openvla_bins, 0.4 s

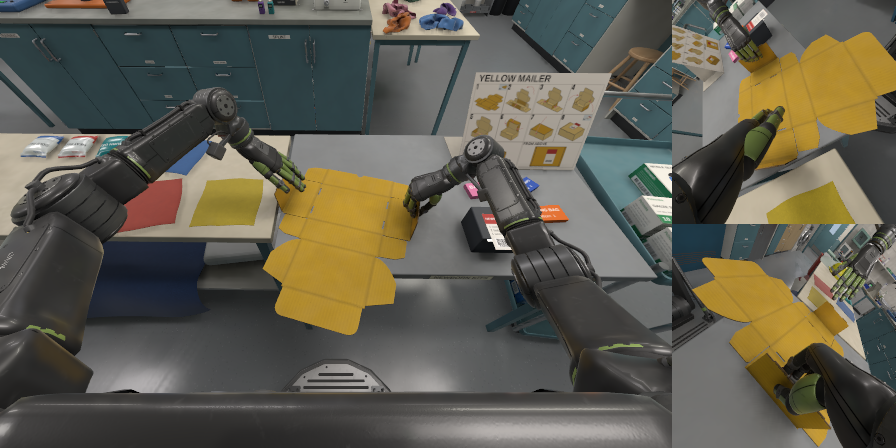R 234 -33 722, 2 58 82, -100 2 1, 0, tips 18 43 122, 22 57 125, 4 53 124, -11 50 120, -28 53 109. L -191 -98 672, -26 58 77, -96 -11 -25, 28, tips 55 -104 75, 27 -143 97, 4 -149 107, -18 -145 97, -40 -122 85. Base. Head 0 54. Camera 1429, 0 -58 -81

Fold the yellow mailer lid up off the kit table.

129 129 128 127 125 124 0 126 128 128 128 128 128 128 128 128 128 128 128 128 128 128 128 128 128 128 128 128 73 128 128 128 128 128 128 128 128 128 128 128 128 128 128 128 128 128 128 128 128
